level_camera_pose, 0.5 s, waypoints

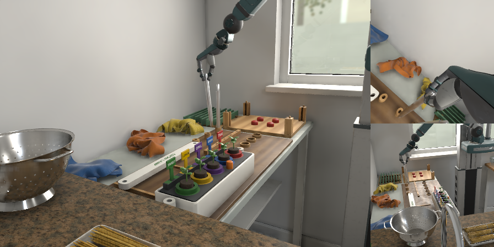R 81 143 1262, -1 100 0, -85 -1 53, 4, tips 14 35 125, 22 55 126, 4 54 125. Base. Camera 427, -1 26 97, 100 4 0
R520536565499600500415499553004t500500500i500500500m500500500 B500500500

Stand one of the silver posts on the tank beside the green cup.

R514526538499600501408499538000t503512496i499490496m500498499
